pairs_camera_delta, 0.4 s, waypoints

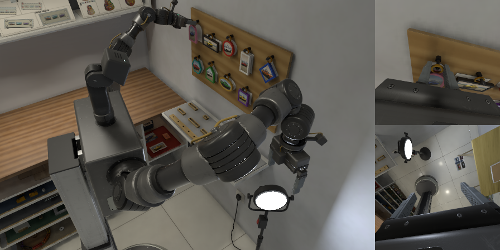R 289 151 891, 3 77 64, 37 58 -72, 110. L 27 -581 1666, 79 -8 60, 55 52 -65, 29. Base. Camera 1209, -3 -77 -63

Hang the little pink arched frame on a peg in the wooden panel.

R: position x=+1 y=+0 z=+0 rotation rx=+0.0 ry=+0.0 rz=+0.0 | L: position x=+16 y=-4 z=+11 rotation rx=+0.1 ry=-0.1 rz=-0.2 grip=-29 | base forward=+0 left=+0 turn_left=+0.0
